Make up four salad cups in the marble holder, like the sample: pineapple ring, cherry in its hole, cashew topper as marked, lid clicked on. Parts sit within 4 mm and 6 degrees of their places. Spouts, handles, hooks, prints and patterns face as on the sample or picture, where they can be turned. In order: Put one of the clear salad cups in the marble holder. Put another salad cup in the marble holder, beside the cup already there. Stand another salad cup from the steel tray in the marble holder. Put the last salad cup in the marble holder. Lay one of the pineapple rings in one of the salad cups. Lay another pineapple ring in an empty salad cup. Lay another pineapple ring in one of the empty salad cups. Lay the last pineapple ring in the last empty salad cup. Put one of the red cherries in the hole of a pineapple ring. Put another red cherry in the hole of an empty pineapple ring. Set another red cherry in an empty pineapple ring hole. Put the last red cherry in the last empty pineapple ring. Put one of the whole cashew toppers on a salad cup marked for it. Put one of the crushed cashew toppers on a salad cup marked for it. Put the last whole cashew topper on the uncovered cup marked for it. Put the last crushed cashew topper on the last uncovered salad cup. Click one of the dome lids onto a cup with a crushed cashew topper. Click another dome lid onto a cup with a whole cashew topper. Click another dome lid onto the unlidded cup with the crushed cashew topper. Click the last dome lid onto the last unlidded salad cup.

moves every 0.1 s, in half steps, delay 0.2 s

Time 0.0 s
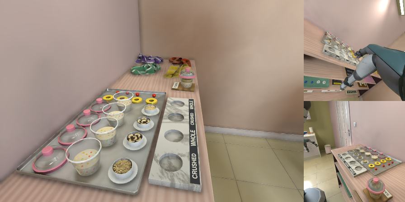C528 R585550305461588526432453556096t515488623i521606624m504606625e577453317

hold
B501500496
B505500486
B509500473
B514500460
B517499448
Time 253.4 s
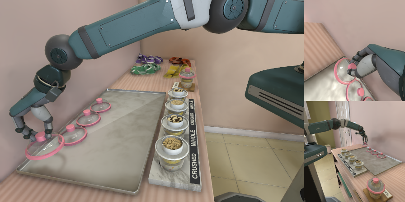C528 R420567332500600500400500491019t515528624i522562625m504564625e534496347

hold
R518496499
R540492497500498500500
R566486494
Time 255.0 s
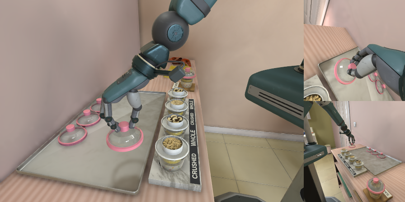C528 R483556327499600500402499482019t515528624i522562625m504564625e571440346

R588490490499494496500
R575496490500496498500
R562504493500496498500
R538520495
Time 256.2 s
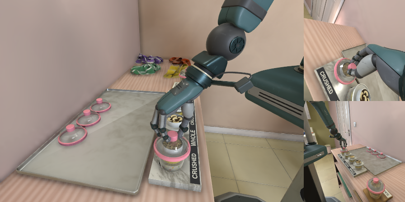C528 R507564324500600500403500477019t515528624i522561625m504564625e578435345

R500510500
R502516500
R502522500
R502526502
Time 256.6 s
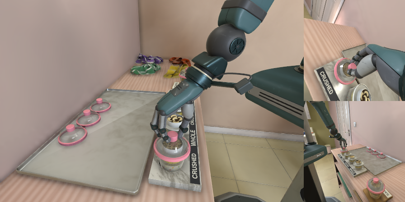C528 R507564324500600499403499477019t515528624i522561625m504564625e578435345

R502528502
hold
R500518502
R500508502502498500500
R500496502
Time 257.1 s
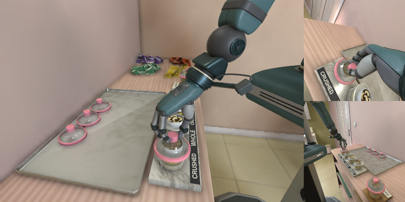C528 R507564324500600499403500477019t514528624i522561625m504564625e578436345

R500488502500500500500
R500488500
R500492500
hold
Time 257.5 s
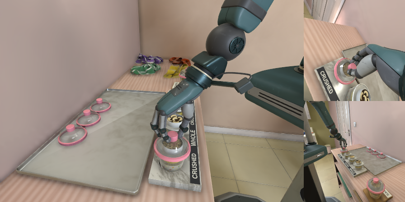C528 R507563325500600500403500477019t515528624i522561625m504564625e579435345

hold
hold
R500504500
R498510498t501510498i499493498m500497499
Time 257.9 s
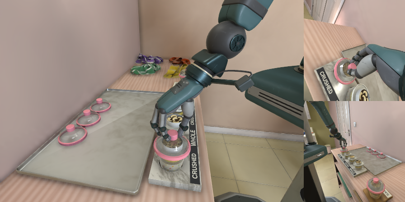C528 R507562324500600500403500477019t515528624i522561625m504564625e579435346

R498508498t500504499i500498499m500499499
Rt500499500i500501500m500501500
Rt500497500i500503500m500503500
Rt500495500i500505500m500505500
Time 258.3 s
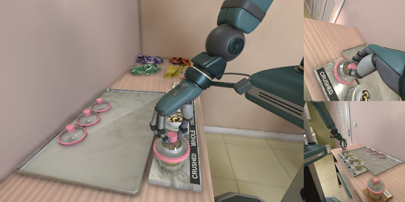C528 R507564324500600500403500477021t514527624i522562625m504564625e578435345

Rt501494500i500510500m500507500
Rt501497500i499507500m500504500
hold
R500498500
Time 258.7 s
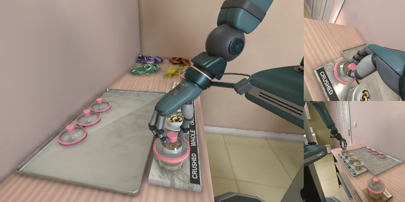C528 R507564324500600500403500477033t515522624i522570626m504571625e578435345

R500480500
R496462501
R479458510500502500500
R457468518500506500500t500499500i500501500m500502500
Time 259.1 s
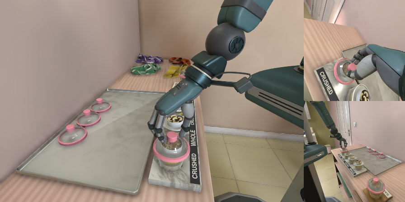C528 R507561324500600500403500477035t515522624i521572625m504571625e581434346

R430488529500510500500
R408504539500512500500
R400512543500512500500
R398516545500512500500
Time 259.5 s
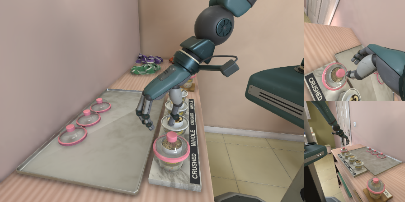C528 R495556329500600500402500482037t515521624i521572625m504573625e576436348

R398516545500512502500
R398516545500510502500
R398518545500510502500
R398518545500510502500
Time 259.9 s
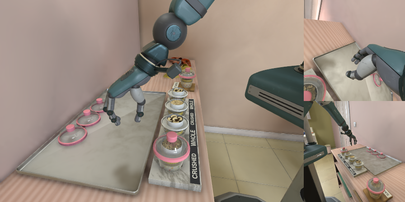C528 R473559338501600500400501491037t515521624i521572625m504573625e562446350

R398518545500508502500
R398516545500508502500
R398516545500508502500
R400518545500506502500
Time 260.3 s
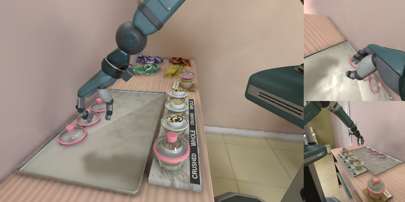C528 R450563347501600500400501498037t515521624i521573625m504573625e549460354

R408526539500506502500
R419532535
R447532524501502504500
R476526511
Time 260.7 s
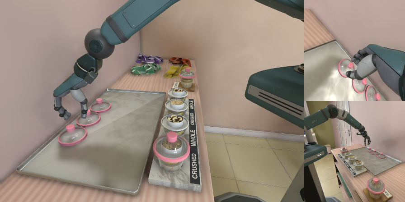C528 R430568356501600500400501503037t515521624i521573625m504573625e537482357

R492514503
R498508502
hold
hold
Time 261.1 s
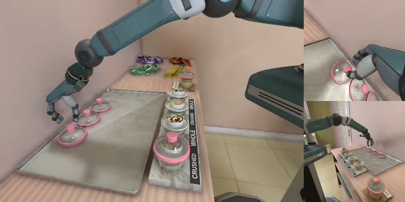C528 R424573359500600500400500504037t515521624i521573625m504573625e536488358

hold
R502510500
R500522500
R500526500
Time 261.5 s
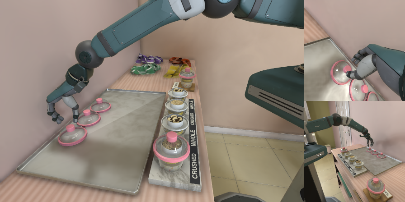C528 R424573359500600500400500504037t515521624i521573625m504573625e535489358

R500522500
R500518500
R502518500
hold
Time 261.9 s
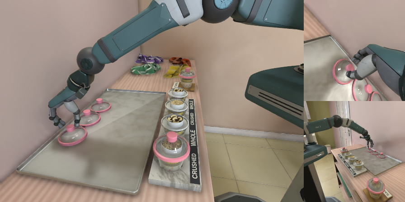C528 R424578359500600500400500504037t515521624i521573625m504573625e535492358

R500502500
hold
Rt500505500i500495500m500496500
hold
